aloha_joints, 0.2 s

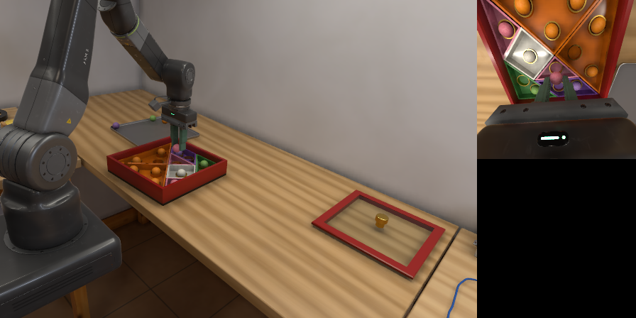R joints -21 34 98 0 48 15, 491 93 86, 0 0 -100, -9 100 0, 24. Torso joints 485. Base. Camera -121 -704 538, 67 59 -44, 69 -72 9
[-0.361, 0.600, 1.704, 0.000, 0.840, 0.269, 0.22, 0.485, 0.000, 0.000, 0.000]

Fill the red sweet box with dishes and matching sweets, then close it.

[-0.359, 0.620, 1.709, 0.000, 0.817, 0.277, 0.20, 0.485, 0.000, 0.000, 0.000]
